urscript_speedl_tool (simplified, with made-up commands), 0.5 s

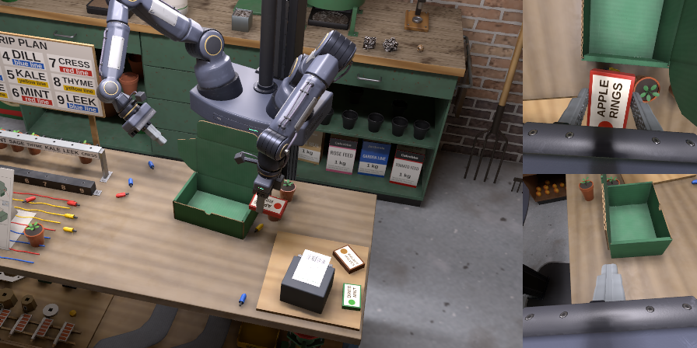R -274 1171 1522, 71 65 -26, -35 0 -94, 0. L 50 1204 1291, -7 100 7, 35 -4 94, 57. Base. Camera 2160, 2 65 76, 100 -4 0

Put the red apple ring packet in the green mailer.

right: speedl(in_tool([-0.001, -0.001, -0.001, 0.00, 0.00, 0.00]), a=5)
right: rq_move(255)
left: speedl(in_tool([0.203, 0.024, 0.064, 0.00, 0.00, 0.00]), a=5)
left: rq_move(145)
set_base([0.000, 0.000, 0.000])
